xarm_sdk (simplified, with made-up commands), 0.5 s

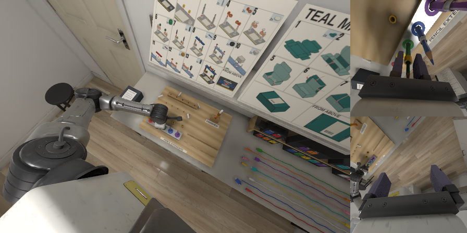R 300 -330 596, 0 0 -100, -39 -92 0, 94. L 332 224 125, 0 0 -100, -89 -46 0, 25. Base. Head 37 69. Camera 205 34 814, 29 22 -93, 60 -80 0
right.set_servo_cartesian([299.6, -329.9, 595.6, 179.8, 0.0, -23.1])
right.set_gripper_position(850)
left.set_servo_cartesian([331.6, 223.5, 125.1, 179.8, 0.1, -62.6])
left.set_gripper_position(229)
base.move(0.0, 0.0, 0.0)
head.move(37.0, 68.8)

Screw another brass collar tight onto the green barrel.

right.set_servo_cartesian([299.6, -330.0, 595.9, 179.8, 0.0, -23.1])
left.set_servo_cartesian([331.4, 223.7, 125.1, 180.1, 0.2, -38.9])
left.set_gripper_position(3)
base.move(0.0, 0.1, 0.0)
